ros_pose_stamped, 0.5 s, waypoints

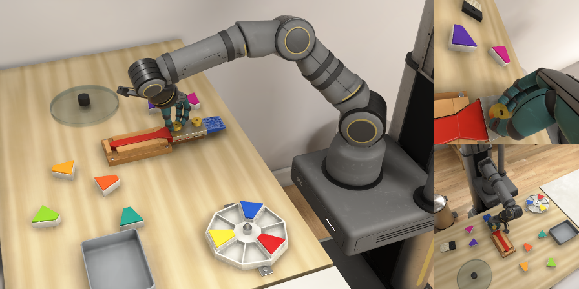R 455 -177 50, 0 0 -100, -78 -63 0, 20, tips 13 23 104, 18 56 105, 3 56 105. Base. Camera 733 853 843, -27 -73 -63, -94 35 0
pose: {position: {x: 0.4546, y: -0.1767, z: 0.0497}, orientation: {x: -0.902, y: 0.432, z: 0.002, w: 0.001}}
gripper: {position: 0.0199}
thumb: {thumb_x: 0.0126, thumb_y: 0.0232, thumb_z: 0.1042}
index: {index_x: 0.0177, index_y: 0.0556, index_z: 0.1050}
middle: {middle_x: 0.0031, middle_y: 0.0558, middle_z: 0.1051}
base: {forward: 0.0000, left: 0.0000, turn_left: 0.000}

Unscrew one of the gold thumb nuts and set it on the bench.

pose: {position: {x: 0.4546, y: -0.1767, z: 0.0495}, orientation: {x: -0.963, y: 0.269, z: -0.002, w: 0.001}}
gripper: {position: 0.0036}
thumb: {thumb_x: 0.0137, thumb_y: 0.0339, thumb_z: 0.1012}
index: {index_x: 0.0176, index_y: 0.0481, index_z: 0.1030}
middle: {middle_x: 0.0041, middle_y: 0.0517, middle_z: 0.1039}
